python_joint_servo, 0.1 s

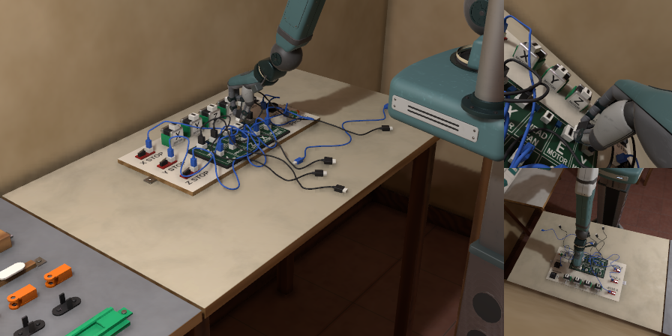R joints -7 67 91 -24 -1, 690 90 64, 15 1 -99, 98 13 15, 4, tips 15 33 125, 16 59 126, 6 45 62. Torso joints 836. Base. Camera -654 1175 867, 67 -56 -49, -65 -76 -1
arm.servo_j([-0.118, 1.168, 1.593, -0.416, -0.010])
arm.gripper.move(0.004)
arm.move_thumb(0.015, 0.033, 0.125)
arm.move_index(0.016, 0.059, 0.126)
arm.move_middle(0.006, 0.045, 0.062)
torso.move(0.836)
base.move(0.000, 0.000, 0.000)

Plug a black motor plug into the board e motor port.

arm.servo_j([-0.107, 1.176, 1.640, -0.554, -0.012])
arm.gripper.move(0.000)
arm.move_thumb(0.016, 0.047, 0.121)
arm.move_index(0.018, 0.045, 0.122)
arm.move_middle(0.006, 0.045, 0.063)
